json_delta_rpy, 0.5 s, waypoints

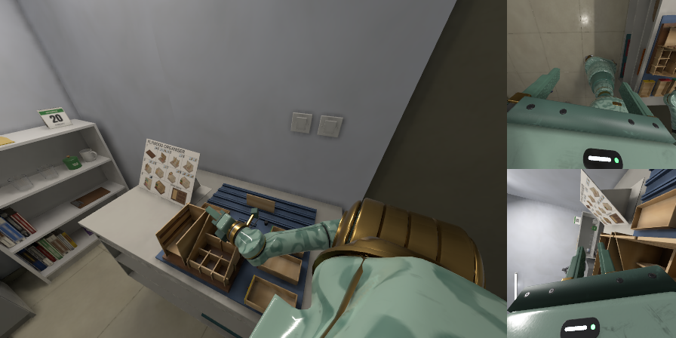R 469 -305 212, 99 -8 -8, -11 -44 -89, 24. L 402 219 461, 0 0 -100, 0 -100 0, 110. Base. Head -51 33. Camera 95 -69 663, 52 -66 -54, -78 -62 0

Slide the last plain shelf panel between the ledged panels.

{"right": {"position": {"x": -3.0, "y": -119.9, "z": 41.3}, "rotation": {"roll": -14.3, "pitch": 22.8, "yaw": 19.6}}, "left": {"position": {"x": 0.0, "y": -0.3, "z": 0.1}}}
